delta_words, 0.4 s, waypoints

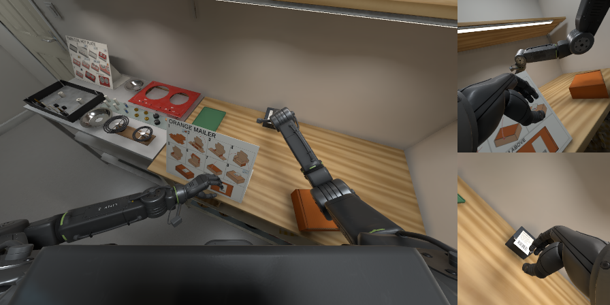R 215 535 532, 6 97 22, 28 -22 93, 26, tips 13 20 104, 18 59 105, 3 59 105, -10 59 102, -23 61 92. L -41 530 191, 66 75 7, -57 55 -61, 26, tips 13 -20 104, 17 -58 105, 3 -58 105, -10 -59 102, -23 -61 91. Base. Head 0 56. Camera 1589, 0 83 56, 100 0 0

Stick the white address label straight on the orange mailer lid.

R left 1 down 105t500500500i500500500m500500500l500500500 L down 106 open 1t500500500i500500500m500500501l500500500 B500500500
